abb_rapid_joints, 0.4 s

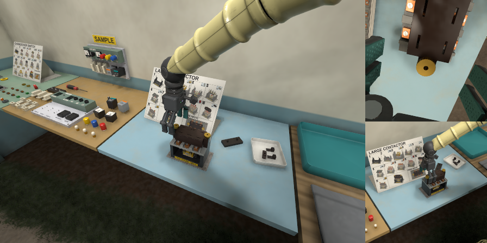R joints 141 -7 46 96 -29 -54 160, 638 209 159, 0 -1 -100, -98 19 0, 109. Torso joints 568. Base. Camera 133 25 580, 76 23 -60, 29 -96 0
MoveAbsJ [140.9,-7.3,45.7,96.0,-28.6,-54.1,160.0], vmax, fine, tool0;
g_MoveTo 108.9;
Set_torso [567.5];
Set_base [0.0,0.0,0.0];

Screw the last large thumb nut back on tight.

MoveAbsJ [141.0,-7.4,45.7,95.8,-28.5,-54.4,159.9], vmax, fine, tool0;
g_MoveTo 111.7;
Set_base [0.1,0.0,0.0];
